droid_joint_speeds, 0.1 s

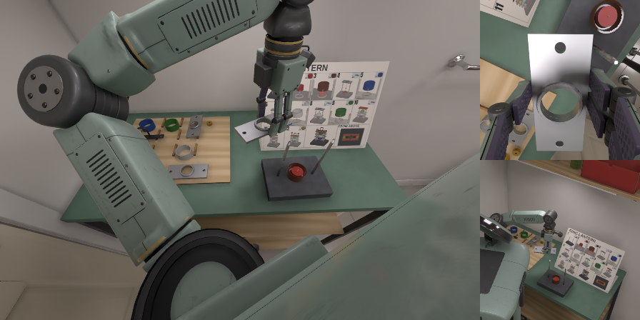R joints -20 114 57 112 54 108 -18, 482 -248 226, 0 1 -100, -100 -6 0, 58. Torso joints 619. Base. Head -27 52. Camera 223 -34 481, 55 -28 -79, -45 -89 0

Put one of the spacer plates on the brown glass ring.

[0.58, 0.07, 0.05, -0.06, 0.00, -0.10, 0.30, 0.61, 0.000, 0.000, 0.000, 0.00, 0.00, 0.00]
